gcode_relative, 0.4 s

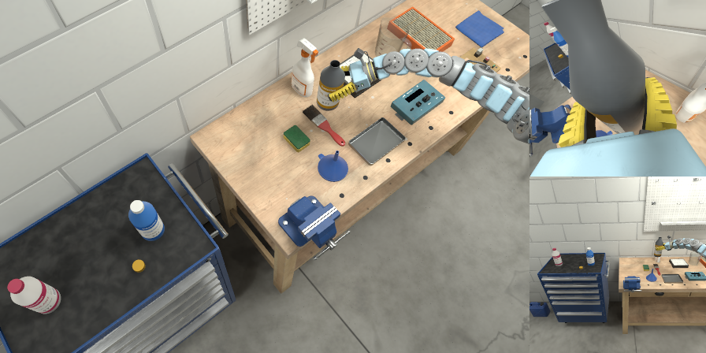R 702 -280 211, 89 19 -41, 21 -98 0, 73. Base. Camera 799 682 1396, 6 -45 -89, -99 -11 -1

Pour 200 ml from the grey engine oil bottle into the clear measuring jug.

G91 G1 X0.0 Y0.0 Z0.0 A0.0 B0.0 C0.0 S63.7
M100 (base) -62.2 -60.7 -2.8
